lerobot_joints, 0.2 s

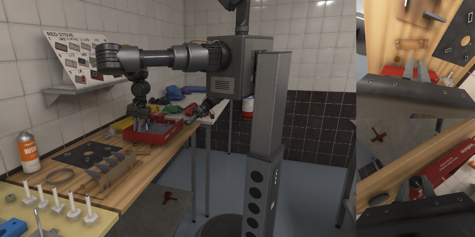R joints 45 38 -97 125 -2 -50 98, 400 -46 50, 47 58 -67, -36 82 46, 32. L joints 95 60 -113 131 -74 -20 92, 403 382 132, 16 6 -98, 91 38 18, 13. Torso joints 869. Camera -444 1059 513, 62 -73 -30, -77 -64 -2
{"right_j1.pos": 45.0, "right_j2.pos": 38.4, "right_j3.pos": -96.6, "right_j4.pos": 124.5, "right_j5.pos": -2.5, "right_j6.pos": -50.3, "right_j7.pos": 97.9, "right_grip.pos": 29, "left_j1.pos": 94.9, "left_j2.pos": 60.4, "left_j3.pos": -112.8, "left_j4.pos": 131.0, "left_j5.pos": -74.2, "left_j6.pos": -20.3, "left_j7.pos": 91.6, "left_grip.pos": 11, "t1.pos": 869.2}

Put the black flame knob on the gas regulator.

{"right_j1.pos": 46.3, "right_j2.pos": 37.7, "right_j3.pos": -96.8, "right_j4.pos": 123.1, "right_j5.pos": -3.4, "right_j6.pos": -49.1, "right_j7.pos": 103.0, "right_grip.pos": 0, "left_j1.pos": 94.8, "left_j2.pos": 60.4, "left_j3.pos": -112.8, "left_j4.pos": 130.9, "left_j5.pos": -74.1, "left_j6.pos": -20.3, "left_j7.pos": 91.5, "left_grip.pos": 11, "t1.pos": 869.5}
